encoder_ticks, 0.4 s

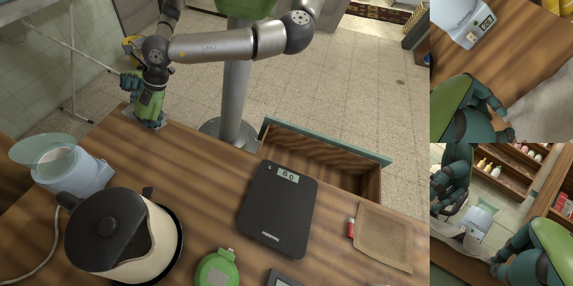R joints -18 26 -6 103 39 18 -14, 507 -279 869, 87 12 -47, 47 2 88, 0, tips 15 40 125, 19 51 126, 7 45 63, -11 43 56, -22 42 51. L joints 73 -1 -85 63 57 -71 51, 586 -129 904, -26 4 -96, -92 29 26, 7, tips 15 -31 124, 15 -63 126, 7 -43 75, -10 -41 64, -22 -40 58. Camera 911 172 1388, -53 -16 -83, -33 94 2
1842,2343,1978,3224,2487,2253,1889,0,15,40,125,19,51,126,7,45,63,-11,43,56,-22,42,51,2882,2032,1079,2768,2701,1240,2631,7,15,-31,124,15,-63,126,7,-43,75,-10,-41,64,-22,-40,58

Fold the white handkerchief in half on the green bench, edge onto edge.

1842,2342,1978,3224,2487,2253,1888,0,16,54,120,19,39,121,7,45,63,-11,44,55,-22,42,51,2840,2166,983,3152,2286,1243,2976,15,15,-23,124,16,-70,125,7,-43,75,-10,-41,66,-22,-39,60
